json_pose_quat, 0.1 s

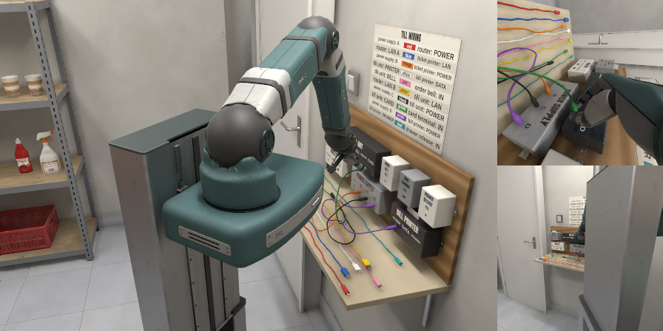R 36 692 1084, 49 51 -71, -74 67 -4, 4, tips 14 32 124, 16 58 125, 6 45 63. Base. Camera 452 -522 1664, -53 74 -41, 82 57 -3
{"arm": {"position": [0.036, 0.692, 1.084], "rotation": [0.356, -0.382, 0.841, 0.141], "gripper": 0.004, "thumb": [0.014, 0.032, 0.124], "index": [0.016, 0.058, 0.125], "middle": [0.006, 0.045, 0.063]}, "base": [0.000, 0.000, 0.000]}

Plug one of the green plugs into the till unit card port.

{"arm": {"position": [0.039, 0.695, 1.083], "rotation": [0.356, -0.381, 0.842, 0.141], "gripper": 0.000, "thumb": [0.016, 0.045, 0.120], "index": [0.018, 0.047, 0.122]}}
